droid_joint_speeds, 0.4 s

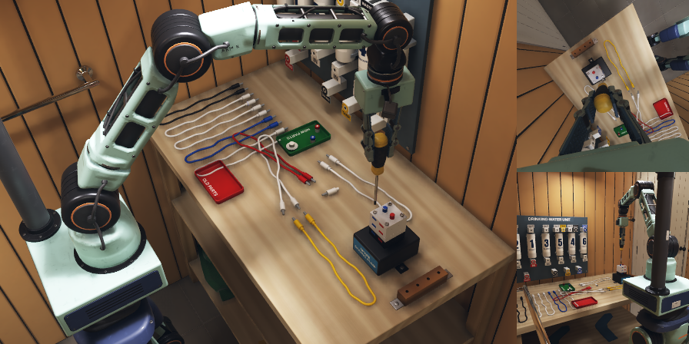R joints 17 33 -2 69 2 78 -92, 575 -178 1182, 0 1 -100, -96 29 0, 28. Torso joints 445. Base. Camera -28 -877 2037, 30 64 -70, 86 -50 -9

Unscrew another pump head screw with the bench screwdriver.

[-0.22, 0.01, -0.36, 0.00, 0.20, 0.00, 1.83, 1.00, 0.000, 0.000, 0.000, 0.000]
